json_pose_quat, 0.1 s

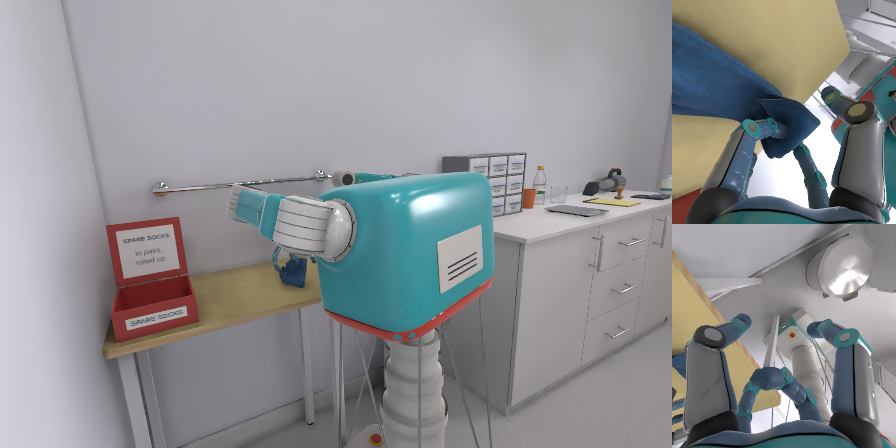R 432 -195 97, 0 0 -100, -100 -7 0, 22, tips 0 -53 124, 41 0 123, 0 -17 79, -41 0 123. L 410 52 65, -64 24 -73, -42 -90 7, 102, tips 0 58 123, 4 0 118, 0 -58 123, -12 0 122. Base. Camera -426 644 418, 72 -66 -22, -69 -73 -4
{"right": {"position": [0.432, -0.195, 0.097], "rotation": [0.000, -0.732, 0.681, 0.000], "gripper": 0.022, "thumb": [0.000, -0.053, 0.124], "index": [0.041, 0.000, 0.123], "middle": [0.000, -0.017, 0.079], "ring": [-0.041, 0.000, 0.123]}, "left": {"position": [0.410, 0.052, 0.065], "rotation": [0.048, -0.904, 0.214, 0.366], "gripper": 0.102, "thumb": [0.000, 0.058, 0.123], "index": [0.004, 0.000, 0.118], "middle": [0.000, -0.058, 0.123], "ring": [-0.012, 0.000, 0.122]}, "base": [0.000, 0.000, 0.000]}

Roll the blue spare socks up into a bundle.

{"right": {"rotation": [0.000, -0.733, 0.681, 0.000], "middle": [0.000, -0.018, 0.079], "ring": [-0.041, 0.000, 0.124]}, "left": {"position": [0.402, 0.058, 0.066], "rotation": [0.047, -0.890, 0.213, 0.401], "gripper": 0.103, "index": [-0.007, 0.000, 0.110], "ring": [0.002, 0.000, 0.113]}}
